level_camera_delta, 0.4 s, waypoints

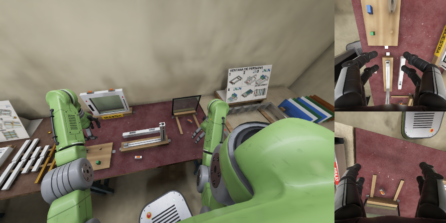R 238 635 361, 0 100 0, -90 0 -43, 126, tips 18 -74 147, 18 74 147, -18 74 147, -18 -74 147. L -421 558 337, 1 100 0, -17 0 98, 56, tips 19 36 146, 18 -36 147, -18 -35 147, -18 36 147. Base. Camera 796, 0 75 66, 100 0 0

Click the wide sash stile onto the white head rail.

R499500500500500500500 L338511473500501501499t500500500i500500500m500500500r500500500 B500500500
